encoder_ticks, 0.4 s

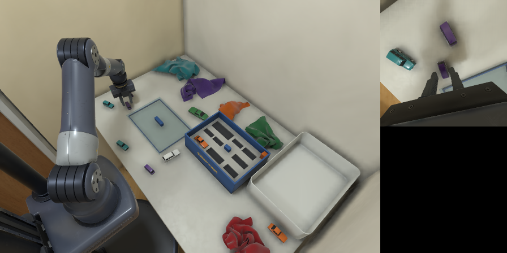R joints -52 63 66 0 51 -28, 400 440 837, 0 0 -100, 98 -18 0, 31. Torso joints 547. Base. Camera 150 -399 1690, 38 47 -80, 78 -63 -1
1453,2764,2794,2047,2634,1735,31,547,0,0,2048

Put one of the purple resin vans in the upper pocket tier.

1453,2784,2793,2046,2614,1736,31,547,0,0,2048
